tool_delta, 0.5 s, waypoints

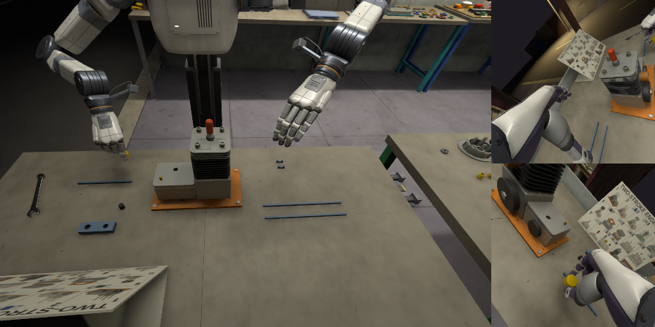R -369 538 542, 0 100 0, 42 0 -91, 11, tips 15 29 124, 15 65 125, 7 45 62, -10 42 56, -22 41 51. L 133 354 460, -11 98 -13, 64 17 75, 96, tips 15 19 119, 21 -112 121, 4 -112 122, -12 -113 118, -28 -111 98. Base. Camera 626, 3 72 69, 100 -5 0

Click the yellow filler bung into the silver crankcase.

R583578455500501479489t501512497i502489497m500500500r500500500l501499501 L500499500500500501500t500500500r500500500l500500500 B500500500
